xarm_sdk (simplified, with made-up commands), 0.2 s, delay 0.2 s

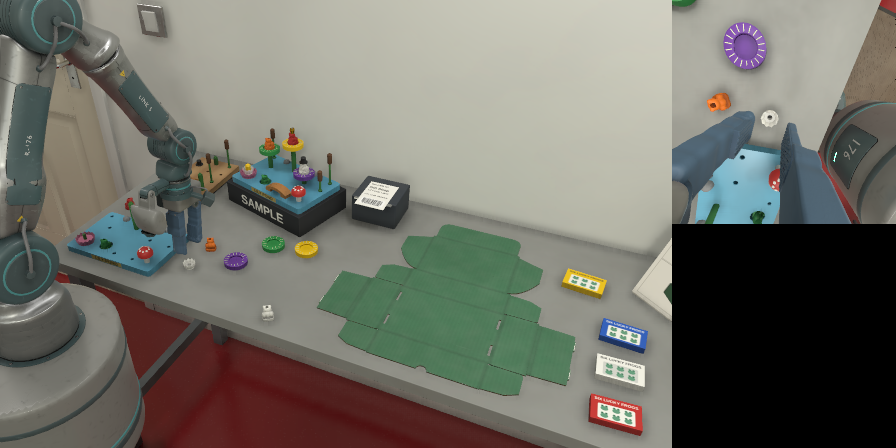R 377 -61 71, -12 0 -99, -99 -3 12, 37. Base. Camera -438 -874 901, 73 37 -57, 45 -89 -1
arm.set_servo_cartesian([377.0, -60.8, 71.2, 173.1, -0.1, -88.3])
arm.set_gripper_position(352)
base.move(0.0, 0.0, 0.0)

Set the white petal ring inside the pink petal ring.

arm.set_servo_cartesian([376.9, -59.5, 57.3, 173.1, -0.1, -88.3])
base.move(-0.1, 0.2, 0.0)
